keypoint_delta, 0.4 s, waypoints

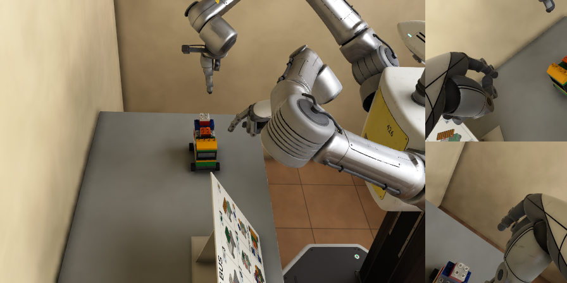R 26 782 1171, 0 100 0, -7 0 100, 61, tips 10 -2 133, 16 104 136, 7 47 80, -11 43 71. L 160 806 940, -15 99 0, 99 15 -2, 0, tips 27 -85 102, 31 -118 131, 5 -44 70, -11 -41 63. Base. Camera 1076, 4 66 75, 100 -6 0

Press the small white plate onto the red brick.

R500500499500500506501500497t499500500i500500500m500500500r500500500 L489445422530500500529505500t500500500i500500500m501500498r500500500 B500500500
